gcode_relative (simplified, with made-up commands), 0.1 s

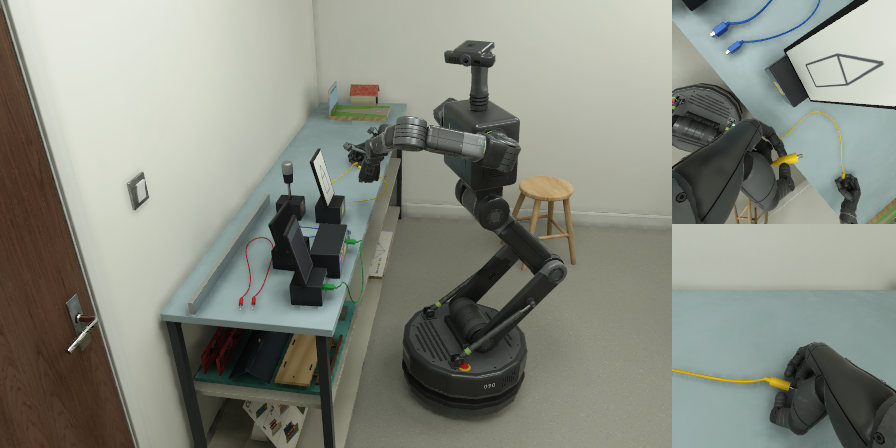R 293 -691 -1, 41 31 -86, 60 -80 0, 13, tips 18 27 107, 18 66 107, 6 43 74, -10 40 66, -21 39 59. L 372 -208 185, -19 -94 -28, -29 -22 93, 1, tips 17 -35 106, 20 -56 108, 7 -45 62, -11 -43 55, -22 -42 50. Base. Camera 878 1825 1078, -16 -86 -47, -98 21 -5

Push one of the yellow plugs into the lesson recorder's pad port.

T1 G91 G1 X0.6 Y0.8 Z-0.9 A0.0 B0.0 C0.0 S12.7
T2 G91 G1 X0.0 Y0.0 Z0.0 A0.0 B0.0 C0.0 S0.0
